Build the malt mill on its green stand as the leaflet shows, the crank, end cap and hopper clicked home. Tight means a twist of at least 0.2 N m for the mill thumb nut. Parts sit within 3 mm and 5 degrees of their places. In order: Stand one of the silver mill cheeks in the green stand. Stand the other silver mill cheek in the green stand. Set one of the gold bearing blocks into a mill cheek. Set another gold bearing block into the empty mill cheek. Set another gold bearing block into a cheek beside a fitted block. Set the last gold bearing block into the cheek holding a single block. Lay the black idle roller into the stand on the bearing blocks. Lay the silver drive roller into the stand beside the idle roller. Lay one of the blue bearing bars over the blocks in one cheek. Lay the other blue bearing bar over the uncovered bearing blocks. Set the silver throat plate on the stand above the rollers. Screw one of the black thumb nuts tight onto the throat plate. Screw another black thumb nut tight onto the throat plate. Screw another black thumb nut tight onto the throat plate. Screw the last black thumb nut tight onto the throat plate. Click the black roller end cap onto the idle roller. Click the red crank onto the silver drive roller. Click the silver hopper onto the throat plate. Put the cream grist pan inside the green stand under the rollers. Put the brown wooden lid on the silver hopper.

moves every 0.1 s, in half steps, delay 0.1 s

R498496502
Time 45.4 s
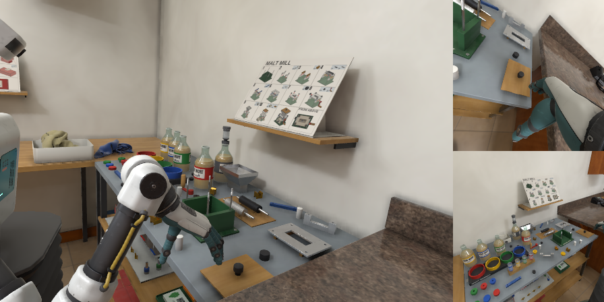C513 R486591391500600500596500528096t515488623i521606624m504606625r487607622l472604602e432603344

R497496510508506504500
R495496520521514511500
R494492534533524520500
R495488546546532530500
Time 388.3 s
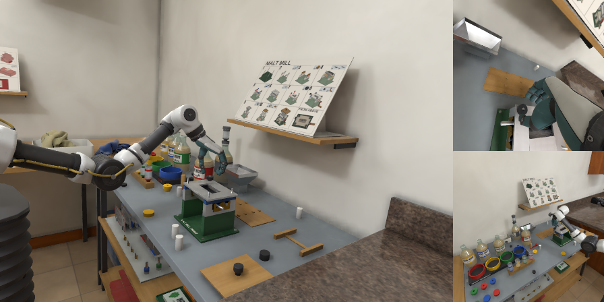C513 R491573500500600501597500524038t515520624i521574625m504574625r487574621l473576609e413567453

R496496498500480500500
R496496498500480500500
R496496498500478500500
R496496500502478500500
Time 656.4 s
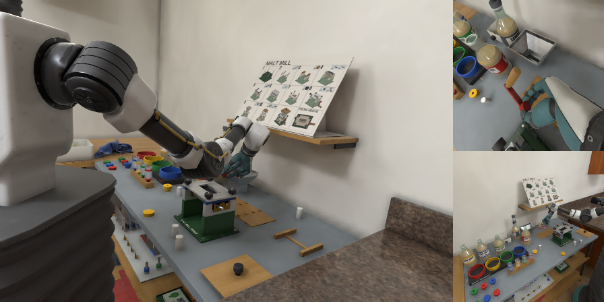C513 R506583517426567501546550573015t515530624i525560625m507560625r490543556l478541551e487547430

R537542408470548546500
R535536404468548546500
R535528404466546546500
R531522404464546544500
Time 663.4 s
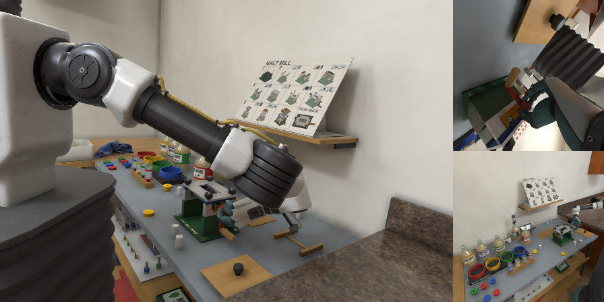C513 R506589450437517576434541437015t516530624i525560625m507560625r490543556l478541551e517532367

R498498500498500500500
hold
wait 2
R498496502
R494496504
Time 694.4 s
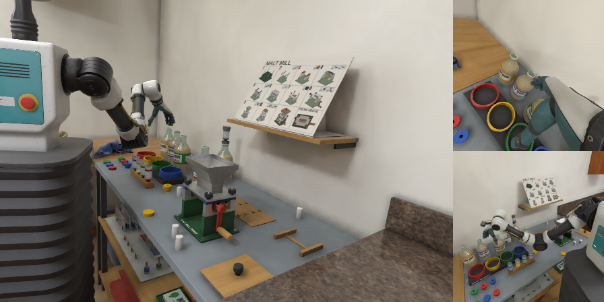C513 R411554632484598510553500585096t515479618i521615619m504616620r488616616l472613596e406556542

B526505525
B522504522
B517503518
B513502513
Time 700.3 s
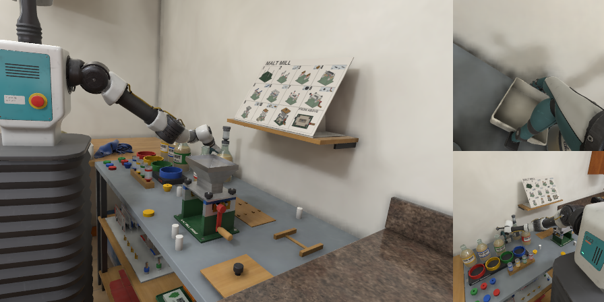C513 R490604635490599513580500560096t516486622i521609623m504607625r487607621l472605602e444544539

Rt499533504
R498494496m501490501l500498501
R496480496
R498470498
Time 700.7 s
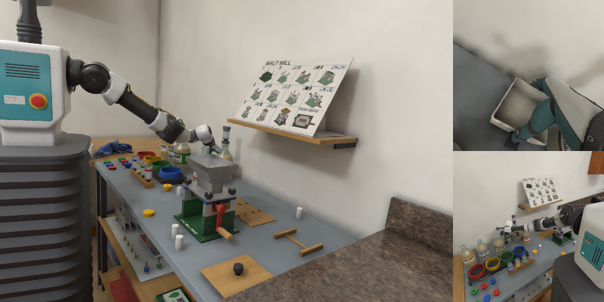C513 R490604634490599512580500560096t516486622i521609623m504607625r488607621l473603603e444544538

R498462498
R498468496i500482505r500495501l498502499
hold
hold
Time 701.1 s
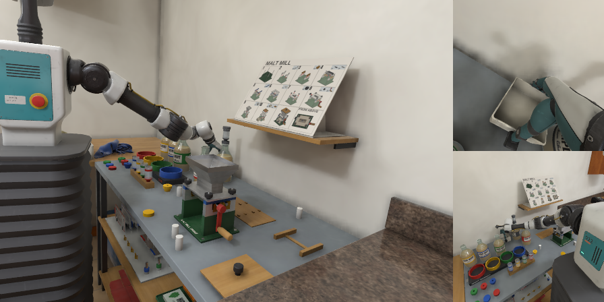C513 R490598634491599513580500560096t516486622i521610622m504608625r488608621l472603603e448540536

Rt498532504l499499501
hold
R496492498
R492470504498500496500l499500500
R486446509498500494500
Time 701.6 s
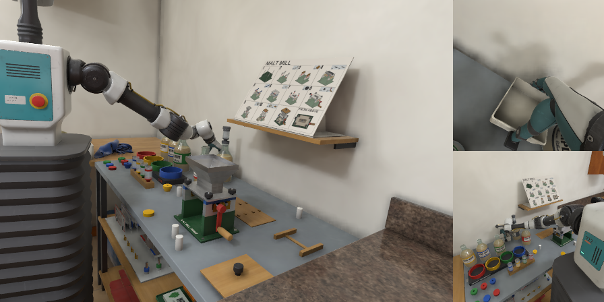C513 R490598635491599512580500560096t516486622i521610622m504608625r488608621l472603603e448540536

R483428515498500492500m501489501l499502499
R481422515498500492500l501500500
R475412523498500494500
R470404530
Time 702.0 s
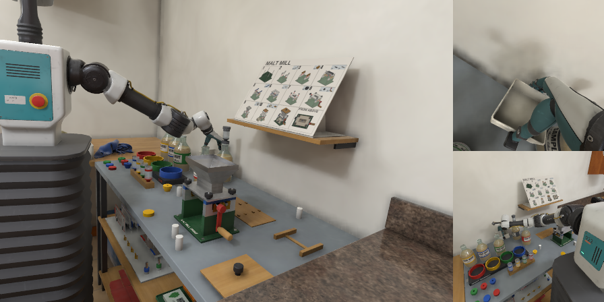C513 R486583639496599510580497560096t515487622i521608623m504607625r488607621l472604602e449536539

R466394538
R460390540i500484504m500489501r501491502l500499501
R452384541
R444382537
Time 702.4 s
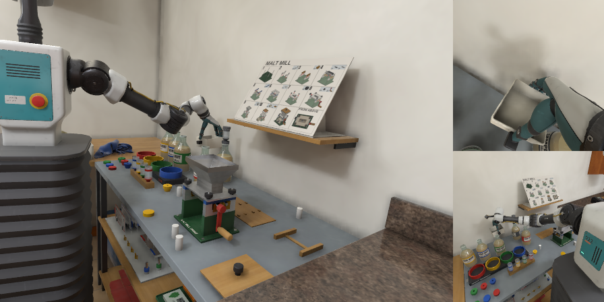C513 R480565646496599510580497560096t515487622i521608623m504607625r488607621l472603603e445534546

R440378533t500531504i499485504r500492502l500501499
R435380528500496500500
R421390524496482500500
R407410521492466500500l499503498
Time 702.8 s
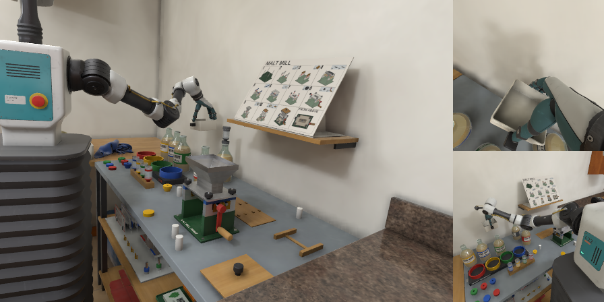C513 R469542653496599510579497561096t515487622i521608623m504607625r488606621l472603602e434531560

R387446518490448501500
R371478513490436503500
R362508504488430503500
R362522496490428503500
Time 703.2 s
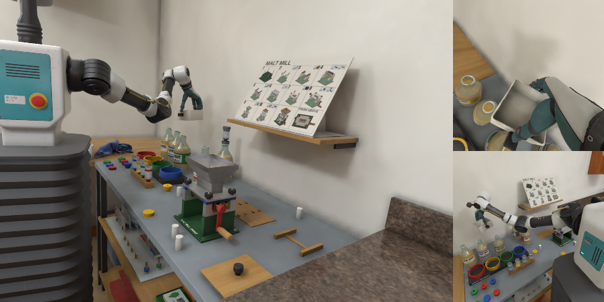C513 R446534656493600501552503585096t515487622i521608623m504607625r487606621l472606601e424529569

R365534487490428503500
R369542479492428502500
R372552471492428502500
R374560463494428502500i500486504
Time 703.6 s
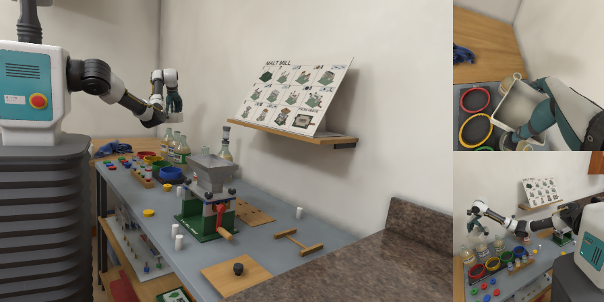C513 R417542653495599490500510600096t515487622i521608623m504607625r487606621l472606601e417537568

R383568454494432504500
R393576450494438504500
R411584451496446504500
R431584456496458504500
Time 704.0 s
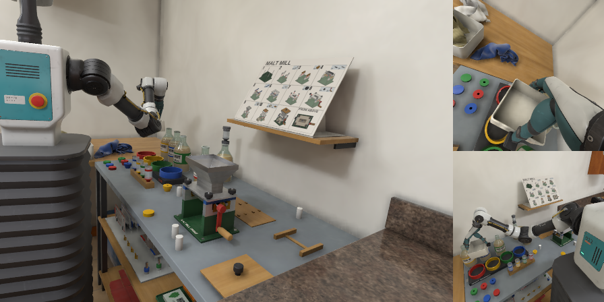C513 R396557645499599486458512590096t515487622i521608623m504607625r487606621l472606601e414547563

R458576466496472504500
R479558477
R491532488498496502500
R498510494
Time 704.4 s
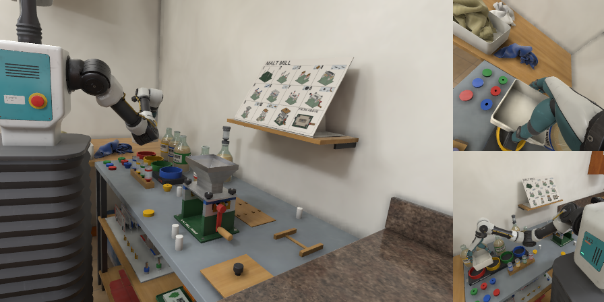C513 R390570640499599484447513584096t515487622i521608623m504607625r487606621l472606601e414553557

hold
Rt499530504i500487503r501491502
hold
hold
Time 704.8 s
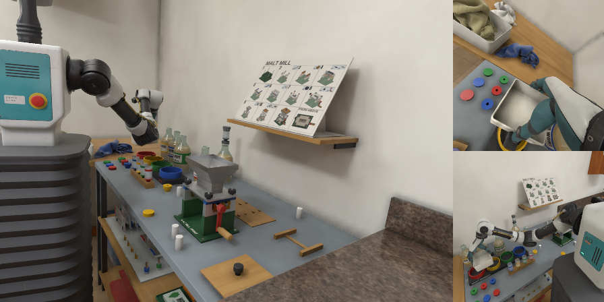C513 R390570640499599484447513584096t515487622i521608623m504607625r488606621l472606601e414553557

hold
R500496498
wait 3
B500501498
B498504492
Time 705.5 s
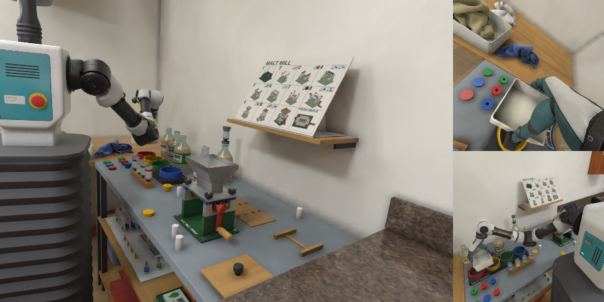C513 R391570640499599484447513584096t515487622i521608623m504607625r488606621l472606601e414553557

B496508483
B494513473
B493517464
B491521455
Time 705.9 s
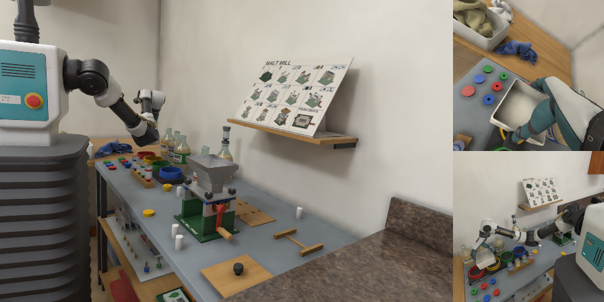C513 R396570636498599484451513586096t515487622i521608623m504607625r488606621l472606601e415553551

B489526447
B488529441
B487531435
Ri500488504m500489502r500490503 B486534428
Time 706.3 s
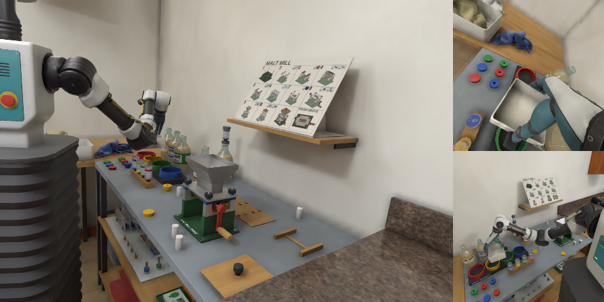C513 R409570618496599484464513593096t515487622i521608623m504607625r488606621l472606601e415553532

B486537424
B485539421
Rt500529504i500488503r501491502 B485539420
B485540418
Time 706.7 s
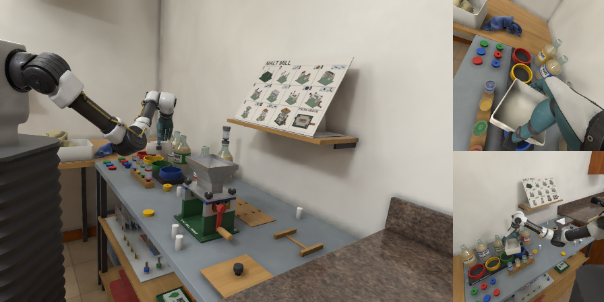C513 R424570590492599486486513598096t515487622i521608623m504607625r487606622l472606601e411553505

B485540417
R498496500500500498500 B485539419
B485538420
Rt498530504r500492502 B486537424
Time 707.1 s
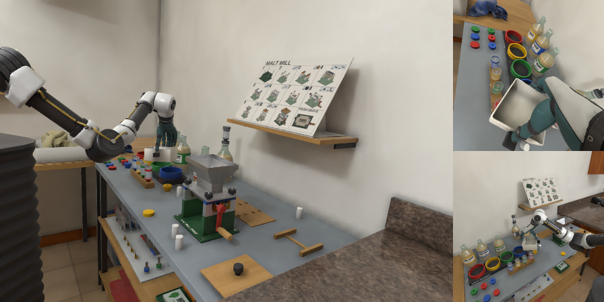C513 R434570551489599488513513598096t516487622i521608623m504607625r488606622l472606601e396553470

B486535428
B487532434
B488528441
B490525447
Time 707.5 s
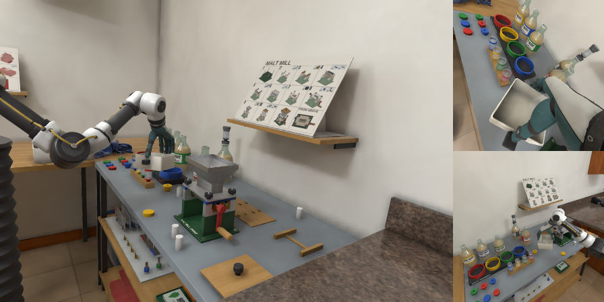C513 R433569524488599491531513594096t516487622i521608623m504607625r487606622l472606601e384553454

B491521456
Rt497529504i500489503 B493518463
B494513472
B496509481
